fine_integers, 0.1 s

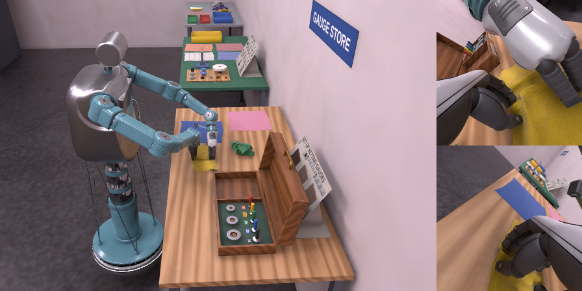R 437 -8 15, 0 0 -100, 13 99 0, 27, tips 15 25 125, 24 67 125, 7 66 125. L 535 -11 17, 0 0 -100, -11 99 0, 24, tips 15 -26 125, 24 -67 126, 6 -65 126. Base. Camera 470 -1682 1143, 5 84 -53, 100 -6 0
43692,-809,1542,-2049,-31332,65,2686,1503,2457,12467,2421,6687,12510,679,6599,12507,53544,-1086,1654,1671,-31321,43,2449,1494,-2648,12507,2366,-6741,12554,637,-6454,12569,0,0,0

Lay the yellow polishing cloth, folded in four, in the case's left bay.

43672,-830,1227,-2044,-31313,20,1744,1503,3057,12467,2421,6286,12510,679,6099,12507,53538,-992,1343,1660,-31310,-35,1345,1494,-3348,12507,2366,-6141,12554,637,-5854,12569,-7,-4,0
